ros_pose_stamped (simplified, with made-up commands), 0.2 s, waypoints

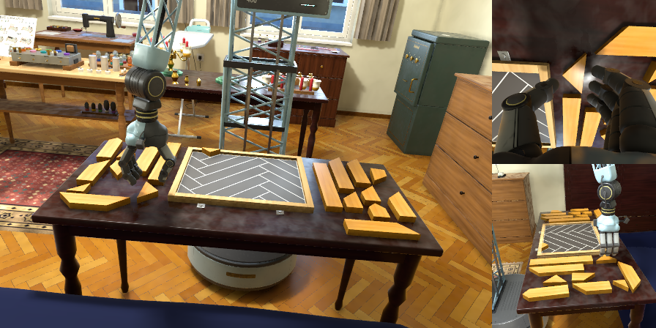R 675 -313 76, 0 0 -100, 1 -100 0, 55, tips 0 -40 176, 30 39 179, 0 38 179, -30 39 178. Camera 1653 -26 612, -90 0 -43, -4 100 8
pose: {position: {x: 0.6747, y: -0.3127, z: 0.0755}, orientation: {x: 1.000, y: 0.006, z: -0.002, w: 0.001}}
gripper: {position: 0.0553}
thumb: {thumb_x: 0.0000, thumb_y: -0.0403, thumb_z: 0.1762}
index: {index_x: 0.0303, index_y: 0.0388, index_z: 0.1787}
middle: {middle_x: 0.0000, middle_y: 0.0383, middle_z: 0.1786}
ring: {ring_x: -0.0303, ring_y: 0.0386, ring_z: 0.1783}

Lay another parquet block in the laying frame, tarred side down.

pose: {position: {x: 0.6761, y: -0.3117, z: 0.0759}, orientation: {x: 1.000, y: 0.006, z: -0.001, w: 0.001}}
gripper: {position: 0.0552}
thumb: {thumb_x: 0.0000, thumb_y: -0.0406, thumb_z: 0.1764}
index: {index_x: 0.0303, index_y: 0.0389, index_z: 0.1786}
middle: {middle_x: 0.0000, middle_y: 0.0384, middle_z: 0.1785}
ring: {ring_x: -0.0303, ring_y: 0.0390, ring_z: 0.1782}
